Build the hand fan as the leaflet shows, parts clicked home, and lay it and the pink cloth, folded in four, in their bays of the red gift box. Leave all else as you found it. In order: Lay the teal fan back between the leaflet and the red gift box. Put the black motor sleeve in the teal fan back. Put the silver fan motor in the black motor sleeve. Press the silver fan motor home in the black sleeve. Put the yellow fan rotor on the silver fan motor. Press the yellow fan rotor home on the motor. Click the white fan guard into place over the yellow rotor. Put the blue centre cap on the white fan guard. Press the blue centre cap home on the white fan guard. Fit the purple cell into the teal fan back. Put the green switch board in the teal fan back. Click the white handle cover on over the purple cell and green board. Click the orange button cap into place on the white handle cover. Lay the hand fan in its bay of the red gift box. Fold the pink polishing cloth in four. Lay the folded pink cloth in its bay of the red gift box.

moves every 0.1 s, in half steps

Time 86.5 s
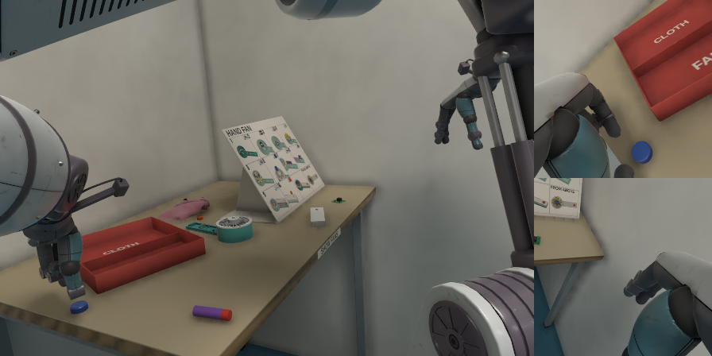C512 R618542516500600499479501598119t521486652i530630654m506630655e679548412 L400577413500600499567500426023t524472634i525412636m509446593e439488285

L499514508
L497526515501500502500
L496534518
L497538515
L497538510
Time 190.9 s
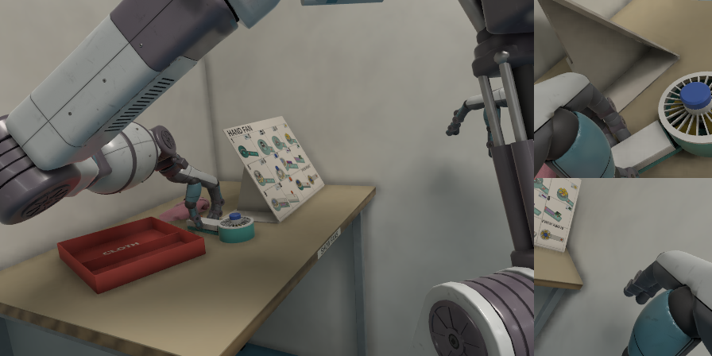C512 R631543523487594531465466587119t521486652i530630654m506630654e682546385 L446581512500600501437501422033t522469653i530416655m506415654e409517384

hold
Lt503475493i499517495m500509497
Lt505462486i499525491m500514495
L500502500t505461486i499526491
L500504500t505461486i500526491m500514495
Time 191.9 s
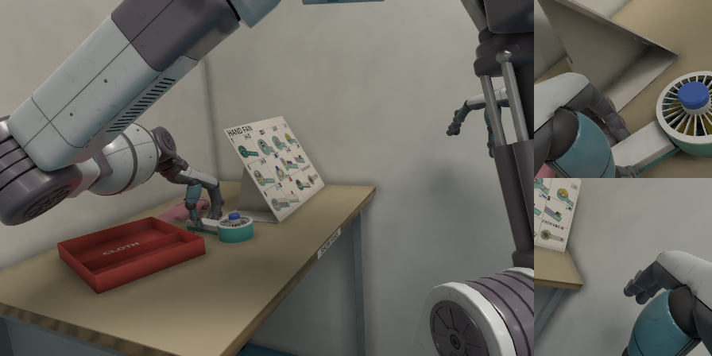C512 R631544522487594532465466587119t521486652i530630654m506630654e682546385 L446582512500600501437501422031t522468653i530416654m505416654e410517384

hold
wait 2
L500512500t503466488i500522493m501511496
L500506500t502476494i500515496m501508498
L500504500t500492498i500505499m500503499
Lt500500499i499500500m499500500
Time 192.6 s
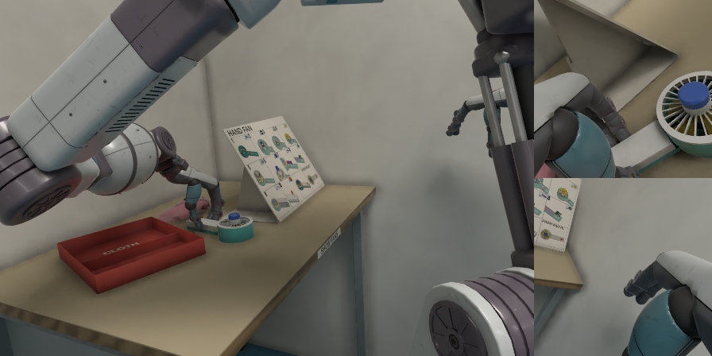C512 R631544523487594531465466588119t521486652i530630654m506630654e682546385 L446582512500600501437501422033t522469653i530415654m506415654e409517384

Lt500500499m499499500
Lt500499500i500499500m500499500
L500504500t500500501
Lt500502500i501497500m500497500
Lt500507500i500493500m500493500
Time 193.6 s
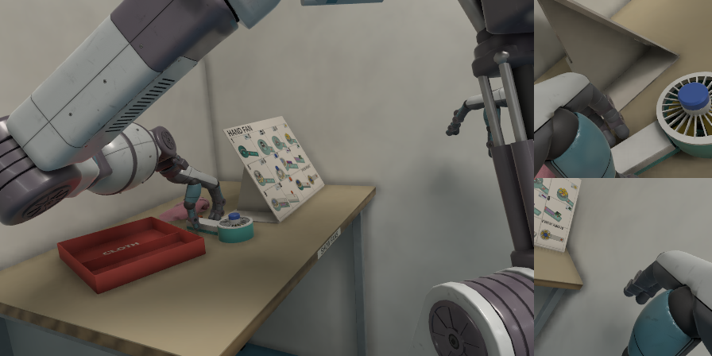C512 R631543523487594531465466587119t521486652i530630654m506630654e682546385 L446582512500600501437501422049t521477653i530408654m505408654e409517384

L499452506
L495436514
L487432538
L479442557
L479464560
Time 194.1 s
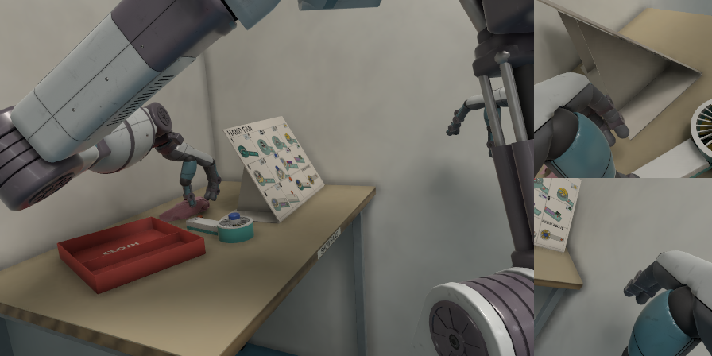C512 R631543523488594531465466588119t521486652i530630654m506630654e682546385 L443567521500600501437501422048t522476653i530408654m505408654e408514390

L481480548
L493494526
hold
L500500500
hold
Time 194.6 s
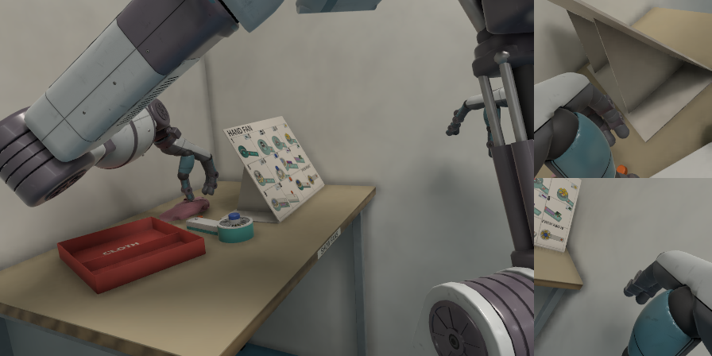C512 R631543523487594532465466587119t521486652i530630654m506630654e682546385 L442565525500600501437501422048t522476653i530408654m505408654e409514396

hold
hold
hold
Lt500504501i499495501m501505498
Lt500515502i497482502m501520485
Lt500528501i494472500m502535461
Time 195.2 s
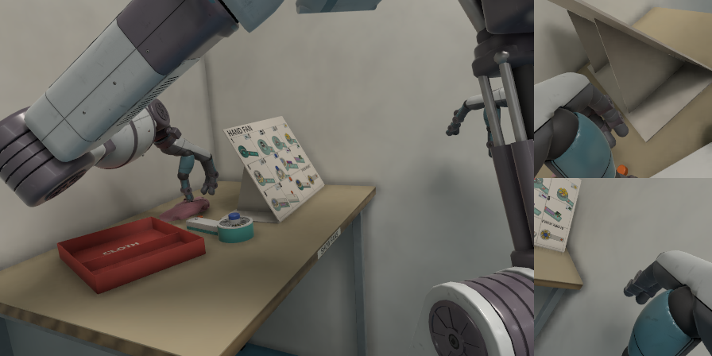C512 R631543523487594531465466587119t521486652i530630654m506630654e682546385 L442565525500600501437501422053t521482654i528400656m506417649e409514396

Lt500530499i493474498m502529451
Lt500522497i495481496m502514459
Lm501503483
Lm500501493
Li500497499m500500496
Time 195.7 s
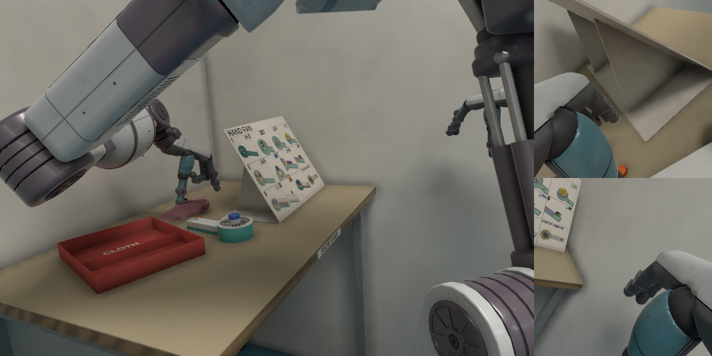C512 R631544523487594531465466587119t521486652i530630654m506630654e682546385 L441565525500600501437501422083t521513652i522374654m508446597e409514396

Lt500501500
hold
hold
L495506509500508500500t500498501i500502501
L486514521500516500500t500495501i500505501
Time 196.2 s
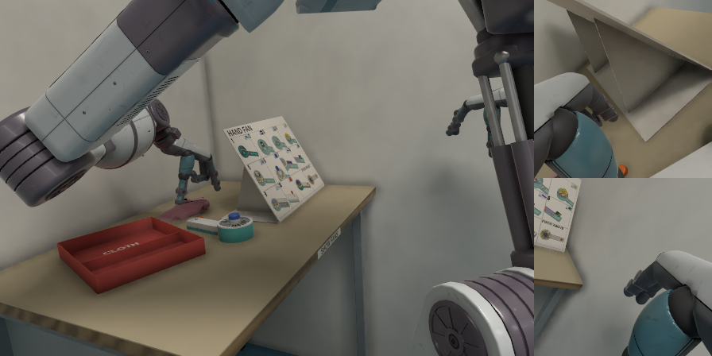C512 R631543523487594532465466587119t521486652i530630654m506630654e682546385 L441566526500600501436501423084t521513652i522372653m508445593e410515397

L477528539498530501500t500492501i500508501
L468538550498538501500t500491501i500509501
L466544557498542501500t500490500i500510500
L468542553498540501500t500490500i500510500
L478534537500530503500t500489500i500510500
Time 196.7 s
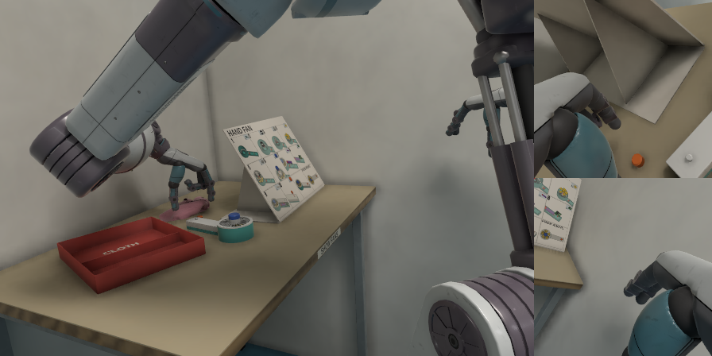C512 R631544523488594531465466588119t521486652i530630654m506630654e682546385 L434575537501600500415500447061t522498653i522388655m508445593e417516417

L487522523501518502500t500490500i500510496
L495512509501508502500t500490496i500511490
L497502502t501490490i502510486
Lt502490484i503509485
Lt502493486i502508491
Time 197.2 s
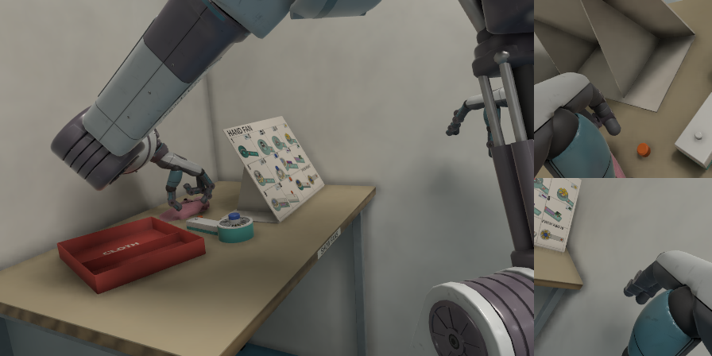C512 R631543523488594531465466587119t521486652i530630654m506630654e682546385 L432578540500600500411500454034t523481643i524406639m508445593e420516423

Lt501494490i501509496
Lt500492495i501509499
Lt500490498i501506500
Lt500491499i501505500
hold
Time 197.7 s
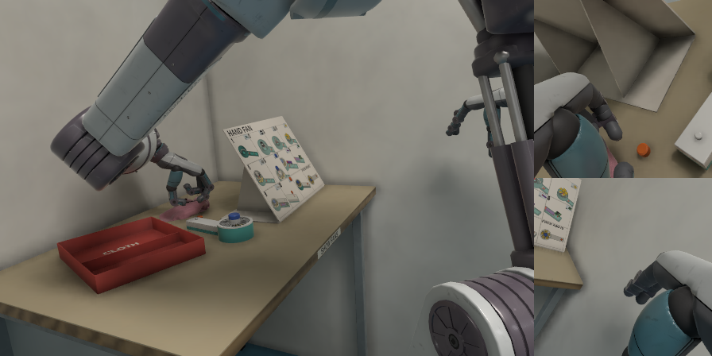C512 R631544523487594531465466588119t521486652i530630654m506630654e682546385 L432578540500600500411500454016t524468633i526418636m508445593e420516423

Lt500499500
Lt500499500
L502504499t500498500
L506510498t500500499i500502499
L513520495t501497498i501505498m500500498
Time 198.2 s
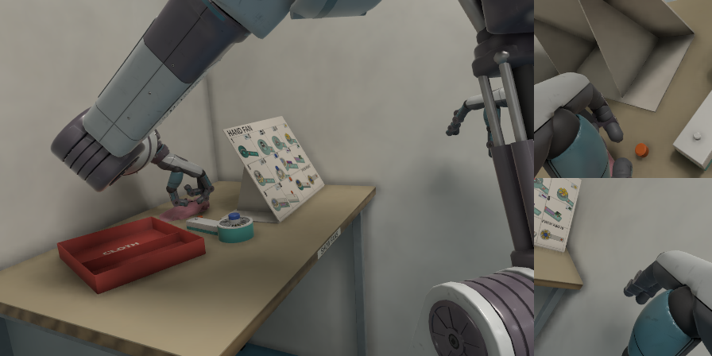C512 R631544523487594531465466588119t521486652i530630654m506630654e682546385 L433579540500600500411500454011t524465633i526421635m508445593e420516423

L519530492t501500500i500501500m500501500
L519538492t500497499i500502499m500500499
L513542495t499500501i499497501m500500501
L508538497
L502532499
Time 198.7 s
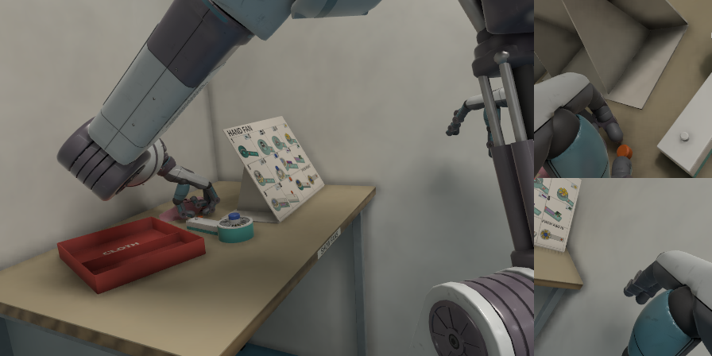C512 R631544523487594531465466588119t521486652i530630654m506630654e682546385 L436588539500600500411500454010t524463633i526420635m508446593e423520421

L500522500
L500516500
hold
hold
Lt501500500
hold
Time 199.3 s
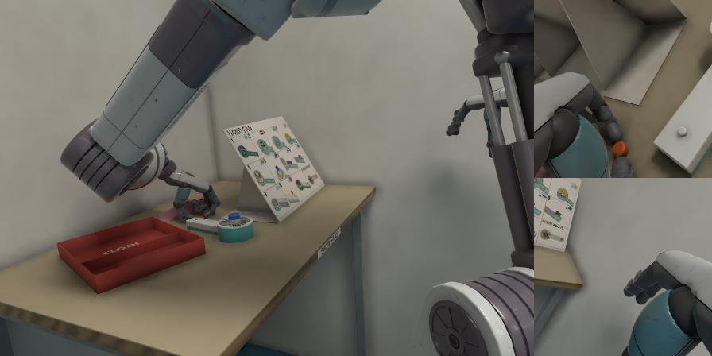C512 R631544523487594531465466588119t521486652i530630654m506630654e682546385 L436590539500600500411500454010t524464633i526421635m508446593e424521422

Li500499502
Lt500500501
hold
L500504497t500498500i500501501
Lt500495500i500504501
hold
L499504498i501505500
Lt500501500i500502500
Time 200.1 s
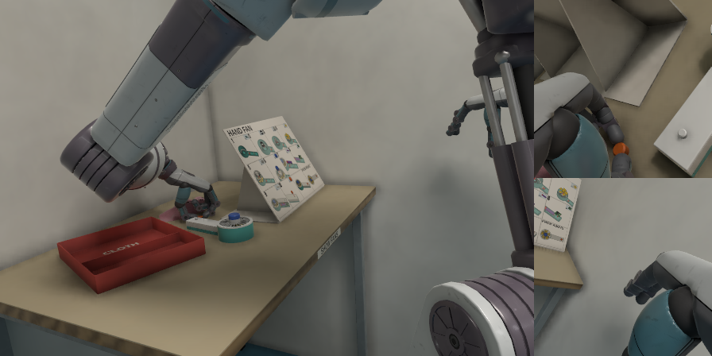C512 R631544523487594531465466588119t521486652i530630654m506630654e682546385 L437590539500600500411500454004t524459634i527424635m508446593e424521422

Lt500500499i500501499
Lt500498498i500503499m500500497
Lt501495498i501504499m500501496
Lm500500496
Li501504499m500500496
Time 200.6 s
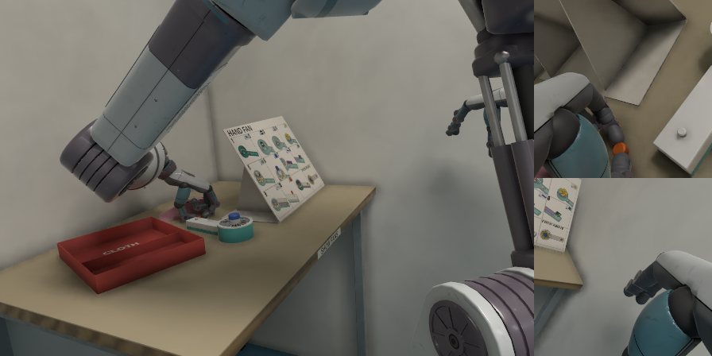C512 R631544523487594531465466587119t521486652i530630654m506630654e682546385 L436590539500600500411500454003t525459633i527425635m508446588e424521422

L500502500t500496499i500505499m500500496
L500494500m500500496
L500484497t500495498m500500496
L499470488t501494498i501505498m500500496
L500460474e473484473
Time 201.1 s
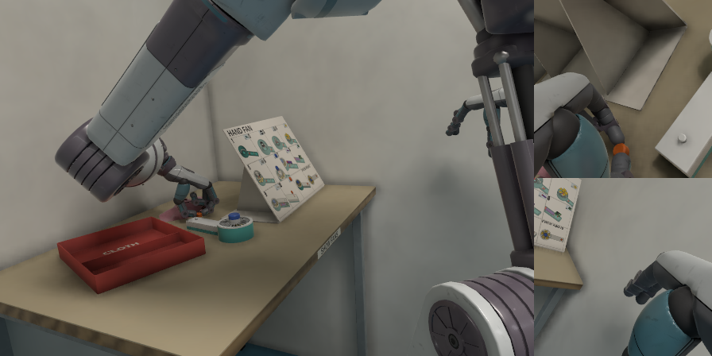C512 R631544523487594531465466587119t521486652i530630654m506630654e682546385 L436586537500600500411500454002t524459633i527426635m508446582e422521420

L498454456m500499497
L500458442
L498470433
L499482434
L499492450
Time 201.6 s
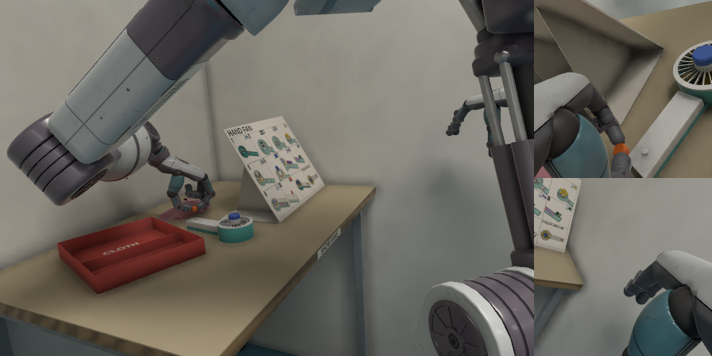C512 R631543523487594532465466587119t521486652i530630654m506630654e682546385 L436578524499600501411500454003t524459633i527426635m508445580e414517405

L501498469
L500502487
hold
L500500500
hold
hold
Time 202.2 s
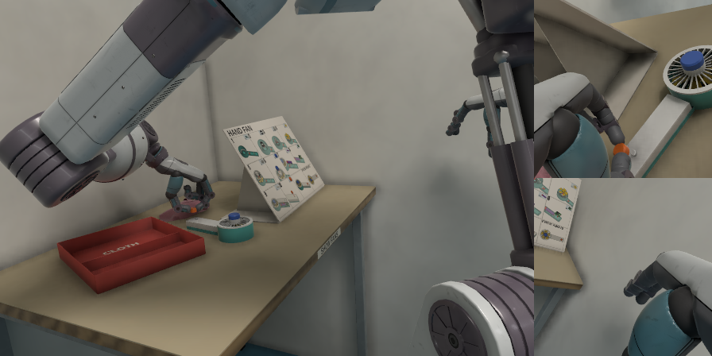C512 R631544523487594531465466587119t521486652i530630654m506630654e682546385 L436578520500600500411500454003t524459633i527426635m508445580e412516401

hold
L502504499
L505508496
L506516495
L508520497
L506520498
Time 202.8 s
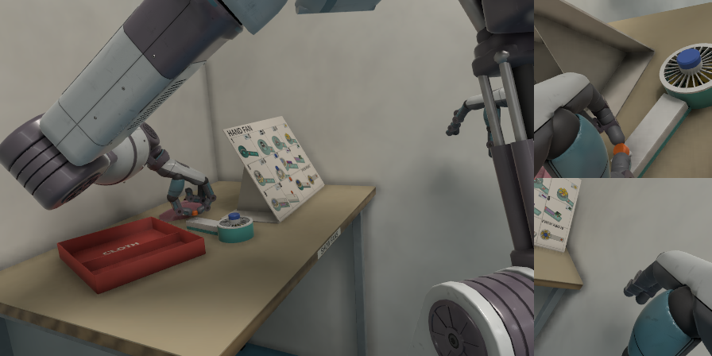C512 R631544523487594531465466587119t521486652i530630654m506630654e682546385 L437580519500600500411500454003t524459633i527426635m508445580e413517401

L502518499
L500512500
L500508500
L500504500
hold
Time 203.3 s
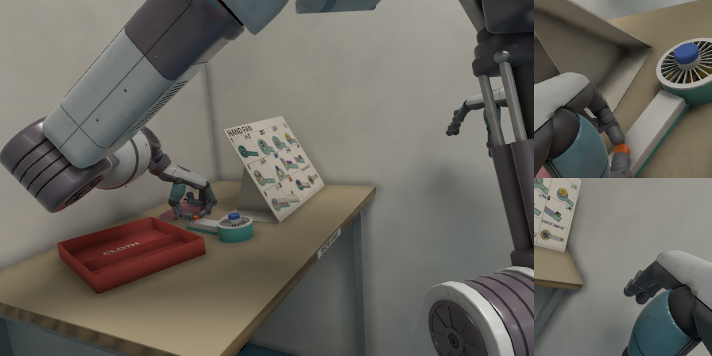C512 R631543523487594531465466587119t521486652i530630654m506630654e682546385 L438583519500600500411500454002t524458633i527426635m508445580e413518401

hold
L500506500t502490496i502510495m500500501
L500508500t502484493i503516491
L500514497t503481491i504519489
L500518497m500499499
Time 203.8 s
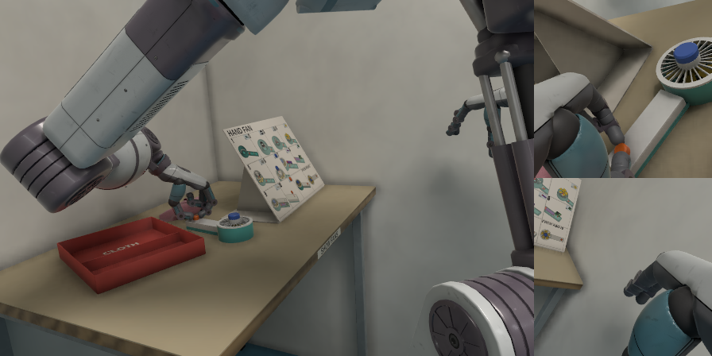C512 R631543523487594532465466587119t521486652i530630654m506630654e682546385 L438583519500600500411500454002t525458632i527426635m508445580e413518401

L500524497
L500530497
L500532497t502481491
L500534497
hold
hold
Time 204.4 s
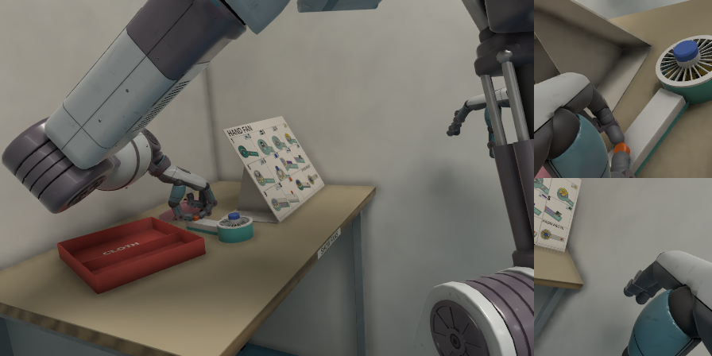C512 R631544522487594531465466588119t521486652i530630654m506630654e682546385 L438584519500600501411500454003t525458631i527426634m508444579e414519401

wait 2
L502516496t501483493i503517492m500500499
L502504496t501488496i502512495
L502502496t501496498i501504498m501500500
Lt500500499i500500499m500500501
Lt500501499i500499499
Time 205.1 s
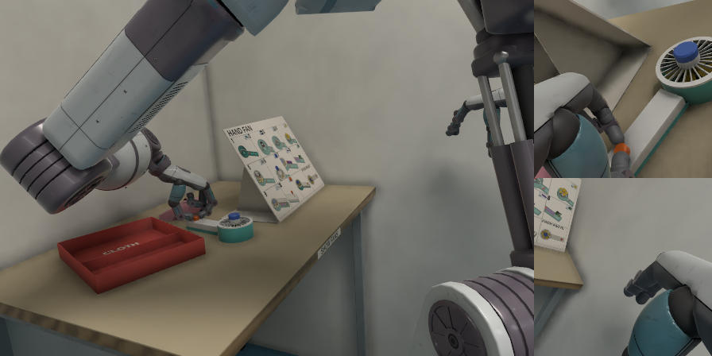C512 R631544523487594531465466588119t521486652i530630654m506630654e682546385 L438583519500600500411500454003t525458631i527426634m509444579e413519400

Lt500502500i500499500
L500502500i500499500
Lt501503500i500498500
hold
hold
Lt499501501i499498500m500501506
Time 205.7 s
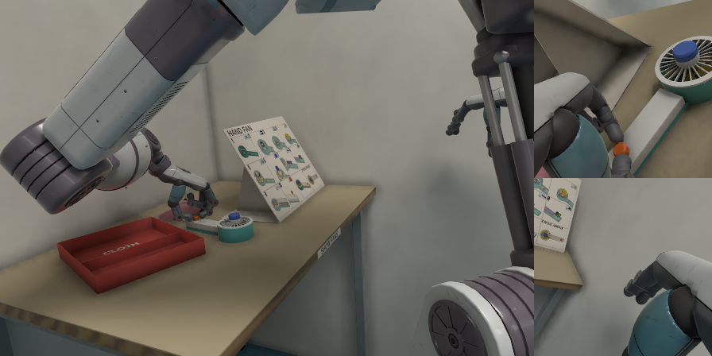C512 R631543523487594532465466587119t521486652i530630654m506630654e682546385 L438584519500600500411500454008t525462631i527423634m509444580e413519400

L500500500t499500502i499498501m500500507
L500492500t499501502m500500507
L502480499i500499501m500500506
L505458496m500501506
L508442491
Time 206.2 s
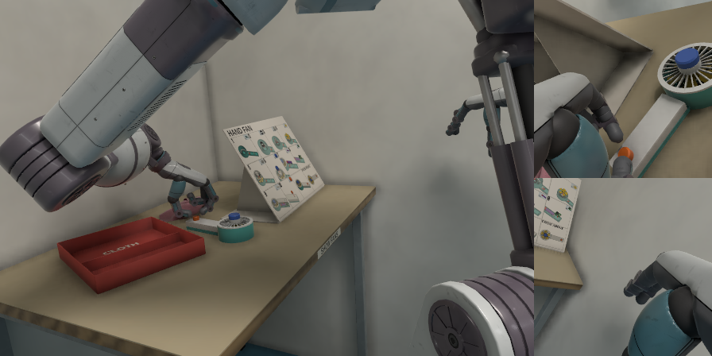C512 R631543523487594532465466587119t521486652i530630654m506630654e682546385 L438579519500600500411500454010t524463633i526421635m509445590e412517400

L516432485e476470486
L526436477
L527454476m500500501
L524474479
L514490489
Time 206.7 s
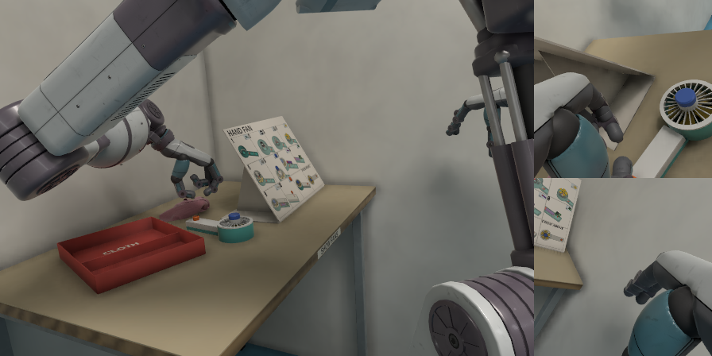C512 R631543523487594532465466587119t521486652i530630654m506630654e682546385 L444566514499600500411500454010t524463633i526421635m508445593e408512395

hold
hold
hold
hold
Lt500501502i499498503m500500501
Lt500509510i499488512m499499514
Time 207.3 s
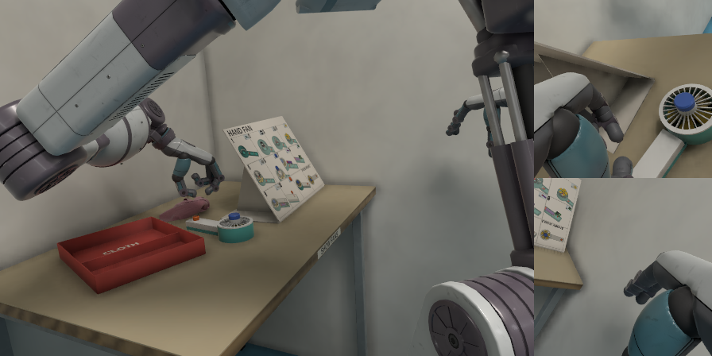C512 R631543523487594531465466587119t521486652i530630654m506630654e682546385 L444565513500600500411500454010t524464634i526420636m509445593e407512395

Lt500523519i500470519m498487538
Lt501537517i502459514m497452555
Lt498539507i505467504m498429543
Lt497526500i504485499m500450521
Lt497513498i503494499m501472502
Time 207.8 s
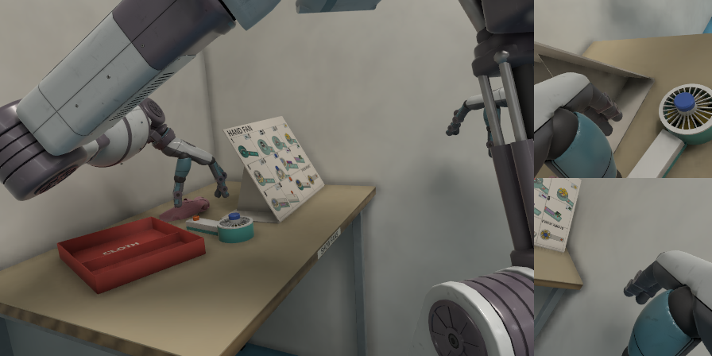C512 R631543523487594531465466587119t521486652i530630654m506630654e682546385 L444565513500600500411500454112t523510653i529373654m506382656e407512395

Li501497499m500488499
hold
L500502497500498500500t500496501i500503500m500505499
L502504493500492500500t500493501i500505500m500511500
L506508488500480500500t500490501i500507500m500512500
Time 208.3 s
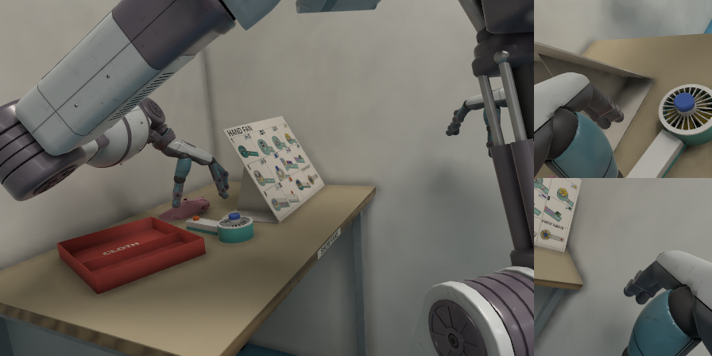C512 R631544523487594531465466588119t521486652i530630654m506630654e682546385 L444565513500600500412500453115t522511652i530377656m506375654e407512394

L507510479500468500500t500490500i500505498m500510500
L509510475500460500500t500490500m500510500
L507506474500456500500t500490500i500504499m500510500
L507504479500462500500t500489500i500507500m500510500
L506502488502472499500t500489500i500509500m500511500
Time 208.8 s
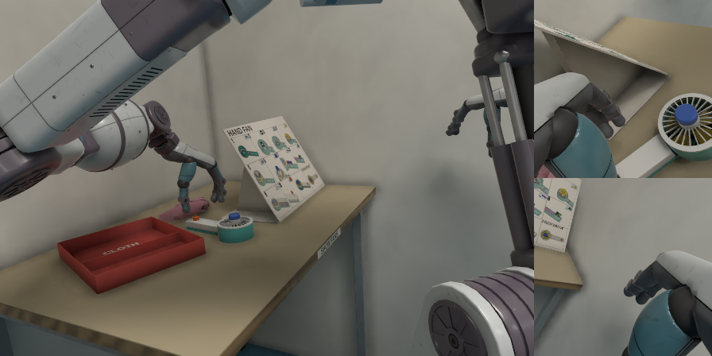C512 R631543523487594532465466587119t521486652i530630654m506630654e682546385 L446567508499600499432499427082t522493653i530388655m506394654e404509382

L502500496502484499500t500489500i500510500m500511500
Lt500489500i500510500m500505500
Li500511500m500504500
Lt500498500i500505500
Lt500498500i500505500
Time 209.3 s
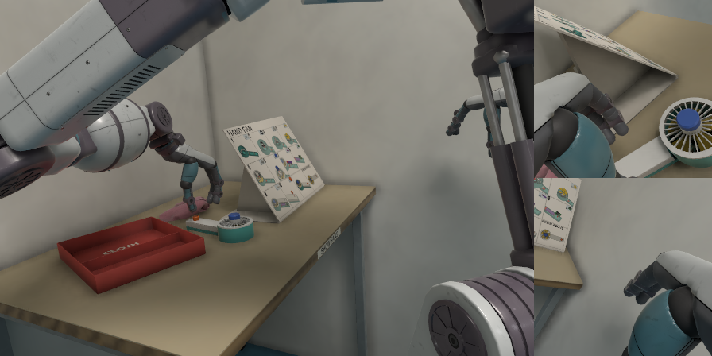C512 R631544523487594531465466588119t521486652i530630654m506630654e682546385 L447567507500600500437500422055t522480653i530403655m506405654e404509379

Lt500497500i500502500m500502500
Lt499500500i500501500m500501500
L503504500t500499500i500502500
L506512501i500501500
L513524500
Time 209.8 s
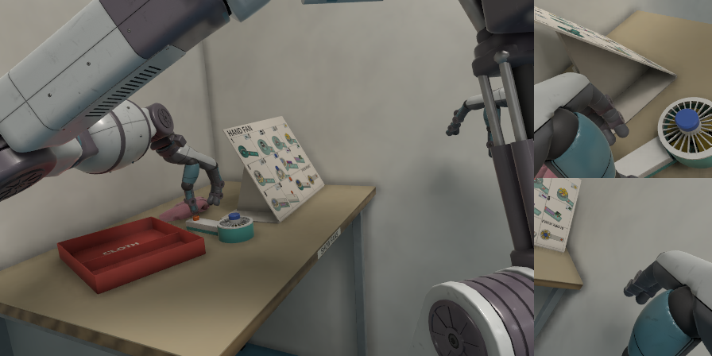C512 R631543523487594531465466587119t521486652i530630654m506630654e682546385 L447568507500600500437500422051t521478653i529406655m506406654e404509379

L518536501500498500500
L520544502
L515548503
L511544501
L504538499
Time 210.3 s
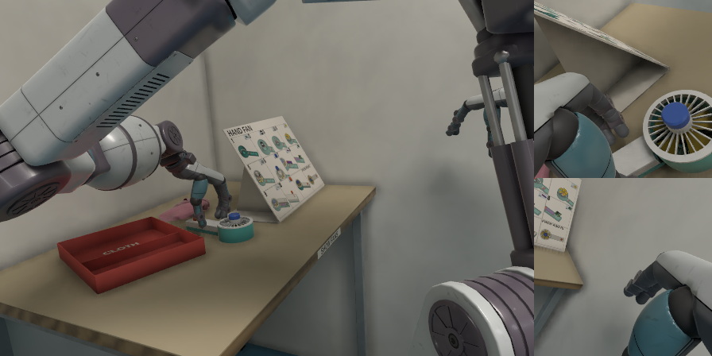C512 R631544523487594531465466588119t521486652i530630654m506630654e682546385 L451580508500600500438500422051t522478653i529406655m506406654e408515380

L500528500
L500518500
L501508502
hold
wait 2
Lt500497500i500504500m500503500
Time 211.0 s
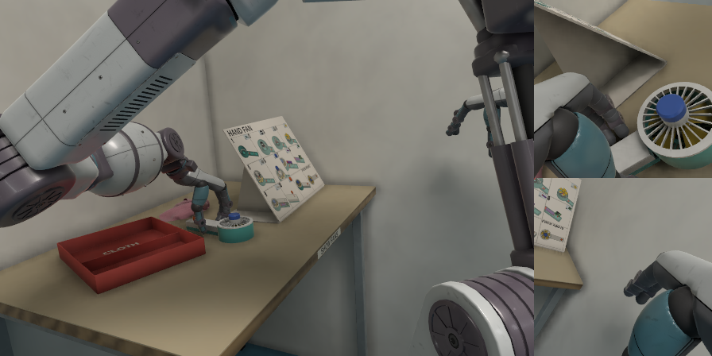C512 R631544523487594531465466587119t521486652i530630654m506630654e682546385 L451583508500600500438500422051t522478653i529406655m506406654e409517380

Lt500493500i500507500m500507500
Lt500491500i500510500m500510500
Lt500491500i500505500m500505500
Lt500497500i500505500m500505500
Lt500497499i500504499m500502499
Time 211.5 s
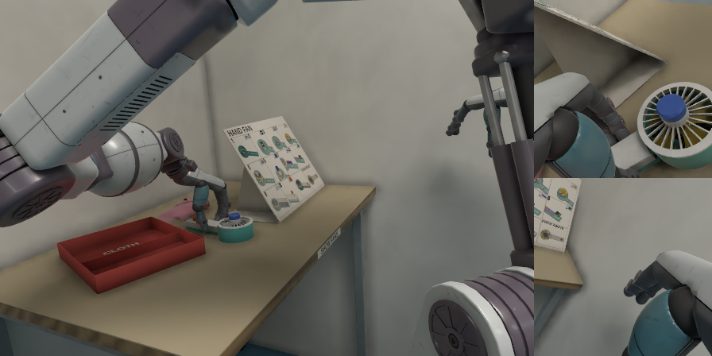C512 R631544523487594531465466588119t521486652i530630654m506630654e682546385 L451583508500600500438500422035t522470654i529414655m506414655e409517380

Lt501486496i500511497m500505498
Lt502474493i500517495m500508497
Lt502472492i500517495m500508497
Lt502472492i500519495m500510497
L499494498
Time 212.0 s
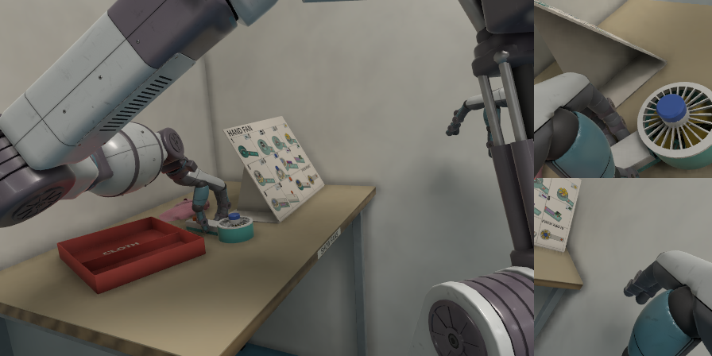C512 R631544523487594531465466588119t521486652i530630654m506630654e682546385 L451583508500600500438500422032t521469653i530416654m506416654e409517380

L499486498
L497472492500494500500
L494458482500486500500
L486446466500474500500t503474492i499517494m500509497
L477438444498460501500t503474493i499517495m500508498
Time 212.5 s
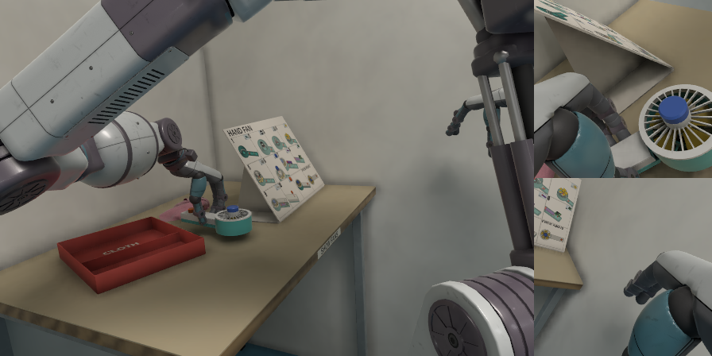C512 R631544523487594531465466587119t521486652i530630654m506630654e682546385 L450575504500600500446500416032t521469653i530417655m506416654e406511375

L470438432499450498500t503475493i500516495
L469444428499448498500e461410418
L468454431499448498500e464402429
L469468441500454500500t502476493
L469480448500460500500
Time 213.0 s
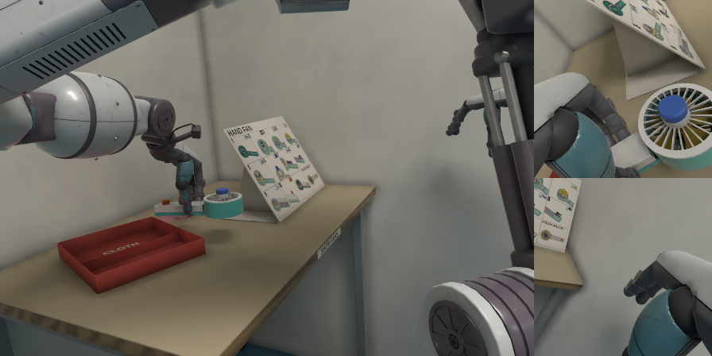C512 R631543523487594532465466587119t521486652i530630654m506630654e682546385 L442562488500600500486500401032t522469653i530417655m505416654e397490356

L469492451499462498500
L466496453499462498500t502477494i499515496e506484449
L460506452500460500500e529538434
L455516449498458501500e543564428
L448520444498456501500m501507498
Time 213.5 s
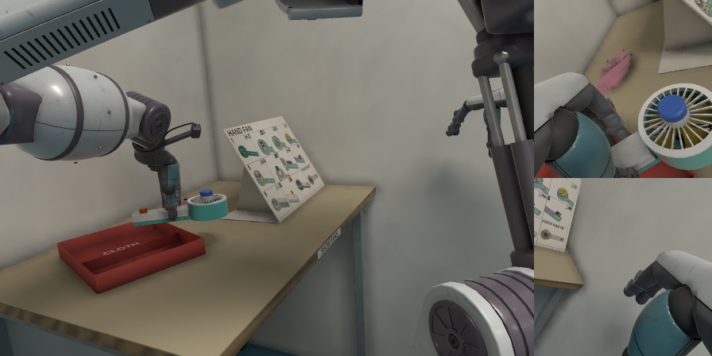C512 R631544523487594531465466588119t521486652i530630654m506630654e682546385 L434562477500600500517500401032t522469653i529417655m505417654e401490341

L438524437498450501500
L435532434500446500500e572582423
L442530439500450500500t502478495i500515496e575584434
L456524451498460501500
L468516466498472501500
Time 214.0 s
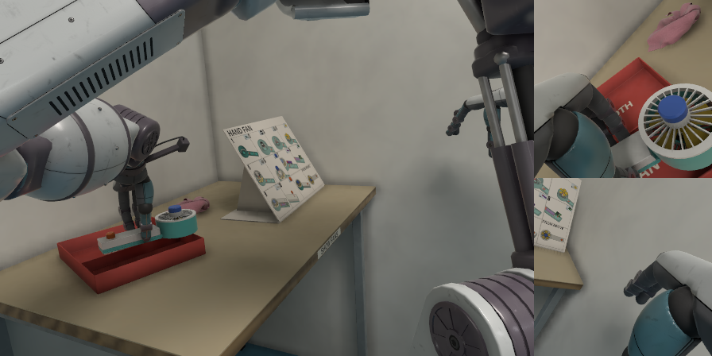C512 R631543523487594532465466587119t521486652i530630654m506630654e682546385 L418568460500600501558500419032t522469653i529417655m506416654e416507324

L481512482498484501500t502479494i500514496
L492506493t501480495m500506498
Lt501481495i500513497
hold
hold
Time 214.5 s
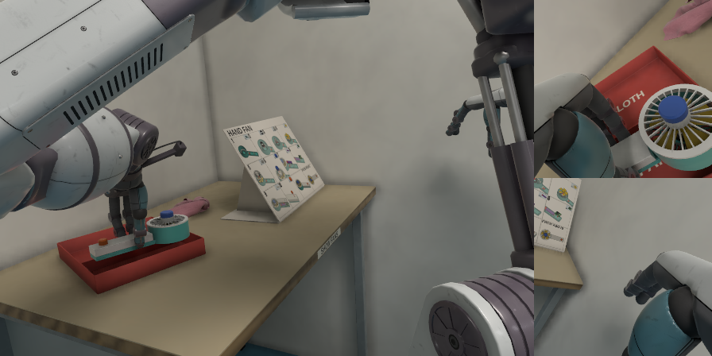C512 R631544523487594531465466588119t521486652i530630654m506630654e682546385 L416570458500600500564500423032t522469653i530416655m506416654e419509323

hold
L498504501500498500500
L495510504t501482495i500512496
L492518503
L491524505
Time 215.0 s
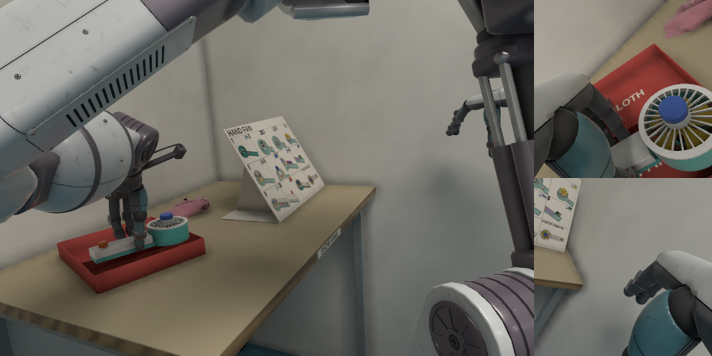C512 R631544523487594531465466588119t521486652i530630654m506630654e682546385 L415572459500600500564500423032t521470653i530417654m506416654e419510323

L495530504t502477494i500515496m500507498
L497534502t503473492i500517495m500509497
L500528500t503471492i500518495
L500518500i499519495m500510497
L500508500
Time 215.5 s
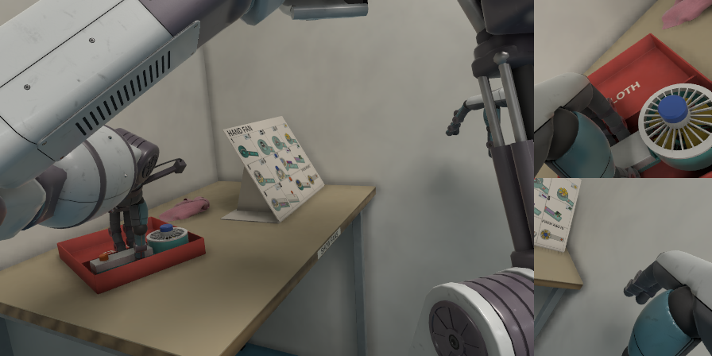C512 R631544523487594531465466588119t521486652i530630654m506630654e682546385 L414579459500600500564500423032t522469653i530417655m506417654e421513324

L500502500t502473492
Lt502475493i500517495m501508497
Lt502478494i500515495
Lt502479495i500514496m501507498
Lt501480495
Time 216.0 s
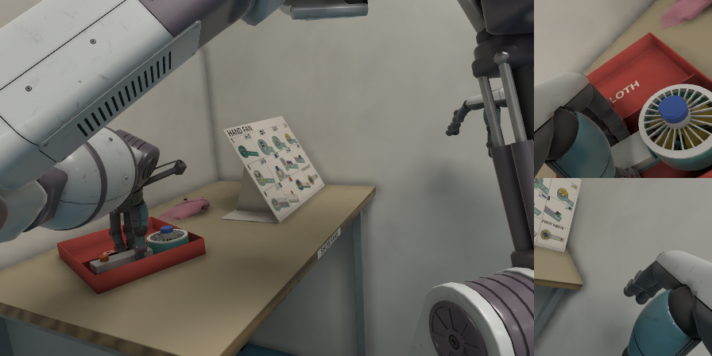C512 R631544523487594531465466587119t521486652i530630654m506630654e682546385 L414579459499600500564500423032t522469653i529417655m506417654e421514324

L500500500
hold
L500502500
L500506500
L500508500
